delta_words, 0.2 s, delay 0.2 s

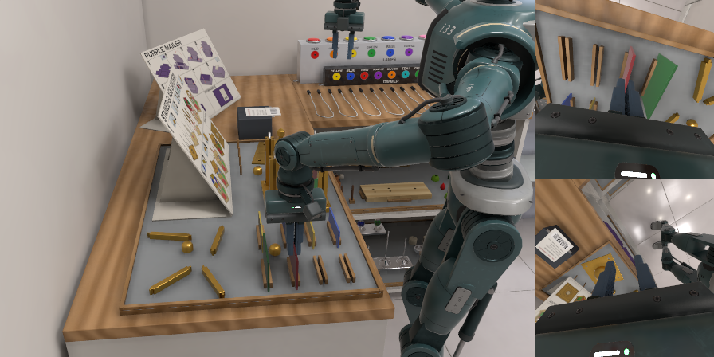R 222 380 1535, 0 100 0, 97 0 -26, 32. L 48 587 832, 0 100 0, -100 0 -9, 3. Base. Camera 665, 0 46 89, 100 1 0

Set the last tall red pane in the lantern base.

R right 0 L up 37 close 3 B500500500
